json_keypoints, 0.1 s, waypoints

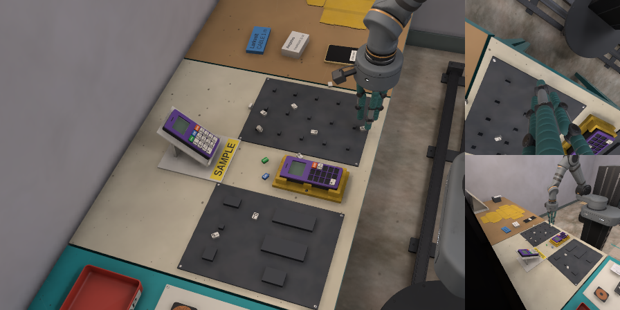R 345 -251 823, 2 -3 -100, -96 29 -3, 25. Camera 265 735 1830, 27 -59 -76, -94 -34 -7
{"arm": {"points": [342.3, -247.7, 943.2, 366.5, -257.9, 823.9, 323.6, -244.9, 822.5]}}

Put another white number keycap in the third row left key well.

{"arm": {"points": [338.3, -233.7, 942.0, 370.0, -240.7, 824.2, 326.3, -255.6, 822.3]}}
